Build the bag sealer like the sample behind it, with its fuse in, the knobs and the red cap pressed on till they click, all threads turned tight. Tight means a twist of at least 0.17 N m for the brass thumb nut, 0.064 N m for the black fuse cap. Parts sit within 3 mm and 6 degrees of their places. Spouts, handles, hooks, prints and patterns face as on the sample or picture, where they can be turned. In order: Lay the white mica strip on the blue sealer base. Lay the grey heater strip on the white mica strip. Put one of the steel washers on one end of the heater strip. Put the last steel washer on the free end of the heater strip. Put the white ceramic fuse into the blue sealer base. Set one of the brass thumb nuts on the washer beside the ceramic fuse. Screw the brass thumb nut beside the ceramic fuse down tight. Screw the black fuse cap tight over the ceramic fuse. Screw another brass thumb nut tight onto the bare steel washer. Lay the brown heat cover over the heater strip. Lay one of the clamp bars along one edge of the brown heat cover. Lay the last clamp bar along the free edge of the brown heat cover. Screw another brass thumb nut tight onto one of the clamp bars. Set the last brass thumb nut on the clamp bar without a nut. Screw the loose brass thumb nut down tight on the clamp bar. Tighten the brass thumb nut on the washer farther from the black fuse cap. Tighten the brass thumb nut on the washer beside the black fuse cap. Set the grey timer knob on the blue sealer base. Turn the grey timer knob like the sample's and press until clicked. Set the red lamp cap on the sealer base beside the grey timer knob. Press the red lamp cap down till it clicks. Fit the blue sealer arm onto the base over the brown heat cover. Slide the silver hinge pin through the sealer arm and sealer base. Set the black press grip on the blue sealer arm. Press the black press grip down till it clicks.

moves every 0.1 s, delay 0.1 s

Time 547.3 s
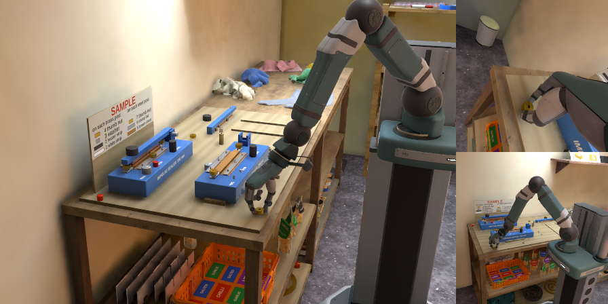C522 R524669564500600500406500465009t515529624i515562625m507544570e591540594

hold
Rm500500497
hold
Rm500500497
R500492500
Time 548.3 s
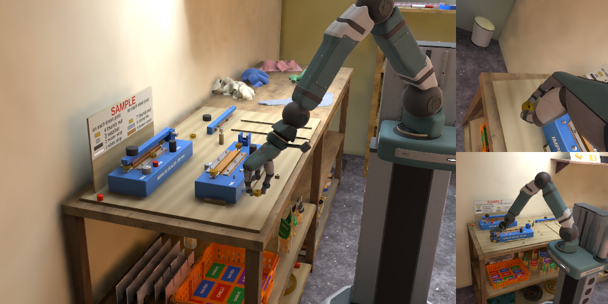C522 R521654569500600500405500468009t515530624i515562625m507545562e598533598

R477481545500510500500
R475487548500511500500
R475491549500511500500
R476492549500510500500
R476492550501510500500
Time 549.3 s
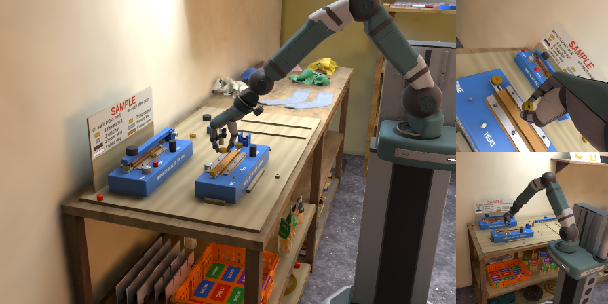C522 R496644617500600500400500505009t515530624i515562625m507545562e594534616

R493516515
hold
R500502502500500501500
R501500501
hold
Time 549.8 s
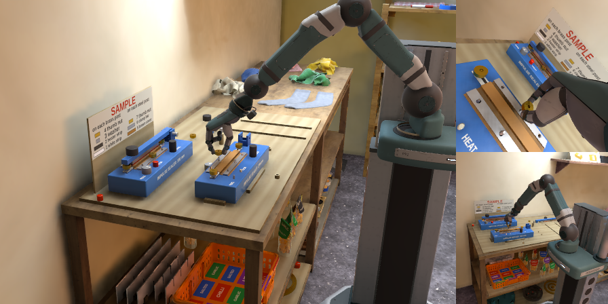C522 R494648623500600500400500508009t515530624i515562625m507545562e590538619

R500501500
R501504500
R502507500
R501508500
R500506500
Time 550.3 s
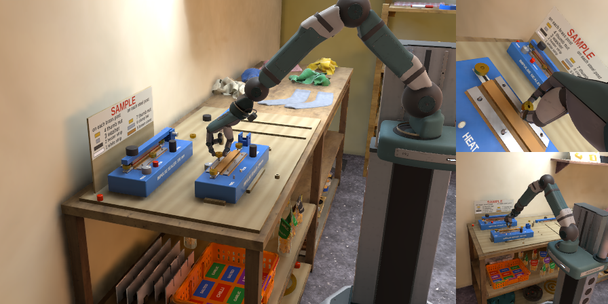C522 R494651623500600500400500508009t515530624i515562625m507545562e589539619

R500503500
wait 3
Rt500506498i501493498
Rt500499500i500499500
Rt500498500i500502500
Rt500498500i500502500
hold
hold
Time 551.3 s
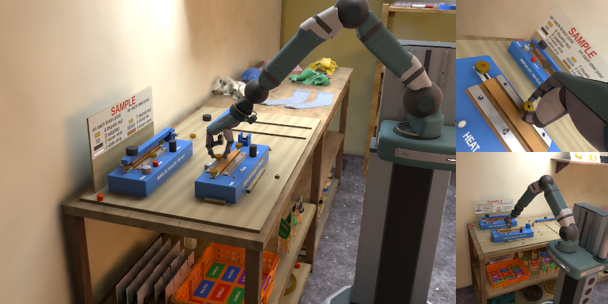C522 R494652623500600500400500508013t515527624i515565625m507545562e588539619

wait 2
R504500496500499500500
R509500488500497500500
R509500489
R504500499500500499500
R501500509500502499500i500495499
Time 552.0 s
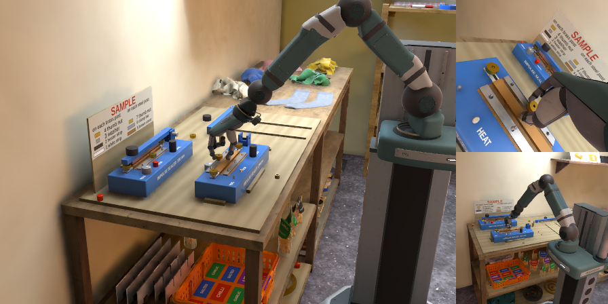C522 R497652619500600500400499506015t515527624i515569626m507545562e589538618

R501500514500503500500i500495499
R504500515500503500500i500493498
R507500515500503500500
R500501512i501490498
R485500507i501490498
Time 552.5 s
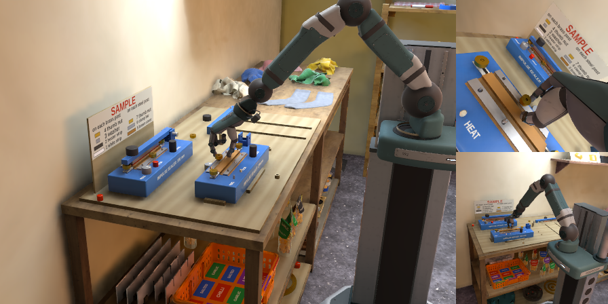C522 R497652626500600500401500510015t515527624i514569625m507545562e590538620

R480500501
R489500494500499500500i500502500m500500502
R499500489500498500500i499505501m500499507
R501499486500497500500
R497500485t505502500i500503501
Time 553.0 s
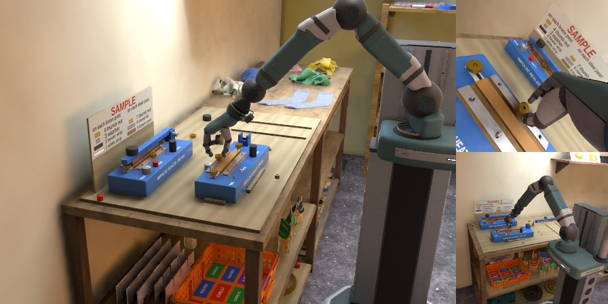C522 R492652624500600500400500508015t511524624i515565625m507544567e587540620

R494500486500498500500t506504500
R501499489t506507500
R516499493500499501500t504508499
R521499500t501504499m500500501
R511500506500501500500t499500500m499500502
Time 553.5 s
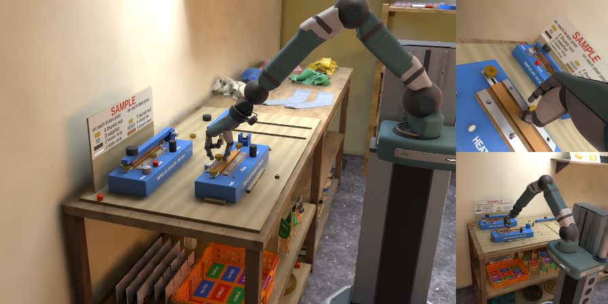C522 R495652619500600500400500505012t518528624i515567625m507544569e588539617

R501501511500502499500t498498500
R499501515500503499500m500500502
R503501516500503500500m500500502
R507501515500503500500t499499500i499495499
R500501512i499493499
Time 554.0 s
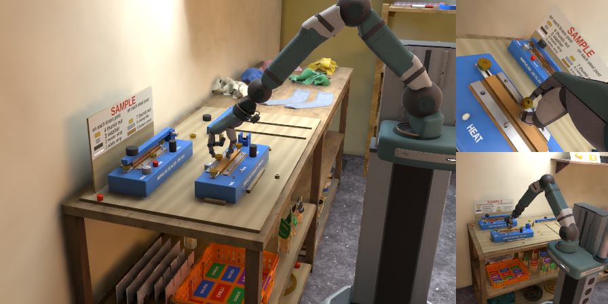C522 R497652624499600500400499509016t516527624i515572626m506544572e590538619

R484500507i500492499
R479500501i501496499
R489500494500499500500i500501500m500500501
R500500489500498500500
R501499486500498500500m500500501
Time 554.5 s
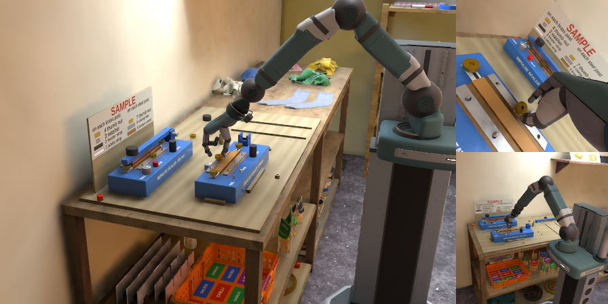C522 R492652625500600500400500509015t512525624i515566625m506544573e587541620

R497500485500498500500t504503500
R494500487500498500500t505504500
R501499490500498501500t505507500
R516499493t504508499
R521499499500500500500
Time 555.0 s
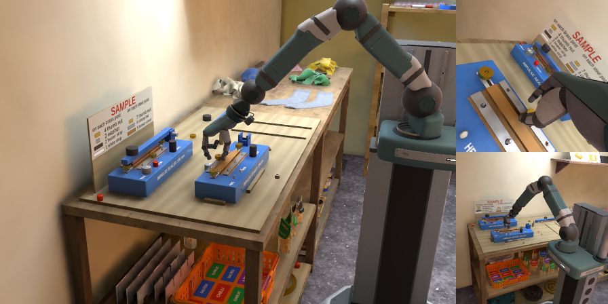C522 R492652619500600500400500505015t516526625i515567625m506544573e587541618

R511500506500501500500t499500500m500500501
R501501511500502500500
R499501515500503499500
R503500516500503499500t499499500
R507501515500503500500t499499500i500495499
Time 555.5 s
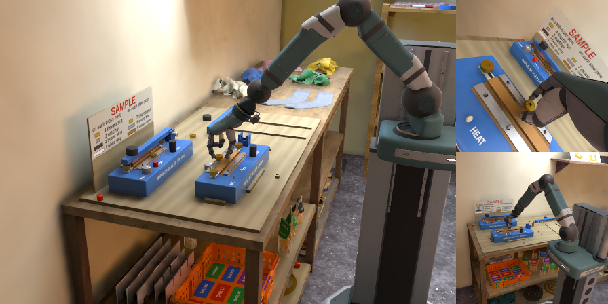C522 R496651623500600500400500508015t516527624i515572626m506544574e589538619

R500501512500502500500i500493499
R484501507i501492499
R479500501
R489500494500499500500i500501500
R500499489500498500500
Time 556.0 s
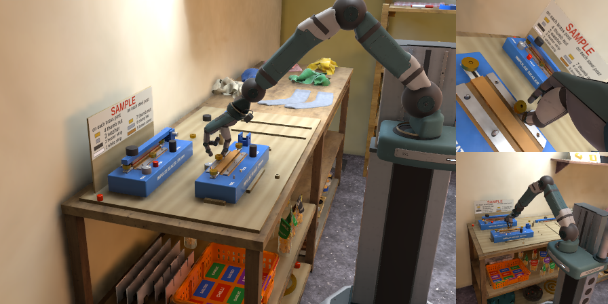C522 R492652626500600500401500510014t514525624i516565625m506544574e587540620

R501499486500497500500
R497500486t505502500
R494500487500498500500
R501499489500498501500t506507499
R516499493t504508499
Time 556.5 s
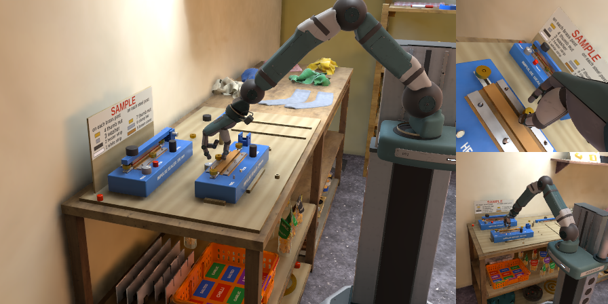C522 R491652620500600500400500506019t515521625i515567625m506544574e586541618

R521500499t501505499
R511500506500502500500t499500500
R501500511t498499500
R499501515500503499500t498498500
R503501516500503499500
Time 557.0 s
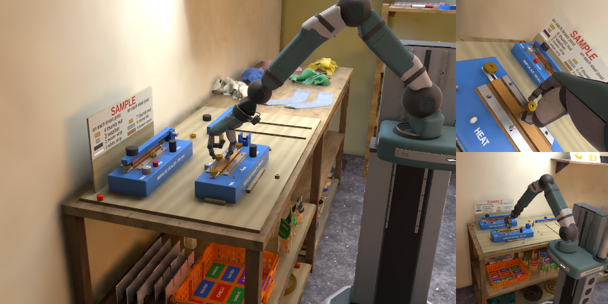C522 R496652621499600500400499507014t516527624i516570626m506544574e590538618

R507501515500503500500i499495499
R507501511500502500500
Ri500493499
R501499502i501495499
hold
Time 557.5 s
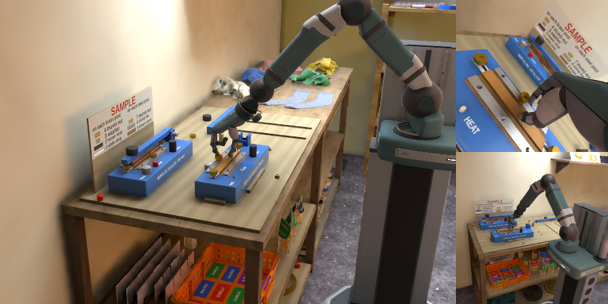C522 R498652626500600500401500510014t515526624i515567625m506544574e590538620

hold
R487500501i500498500
R476500501
R482501496i500501501
R495500491500498500500i500502500
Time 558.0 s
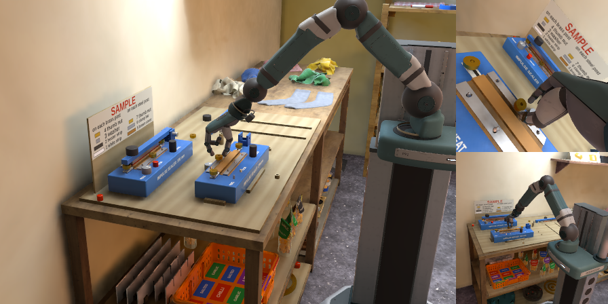C522 R492652627500600500401500510013t515526624i515565625m506544574e588540621

R501499487i500502500
R500500485500497500500
R496500486t505503500
R496499487500498500500t506506500
R508499491t505508500
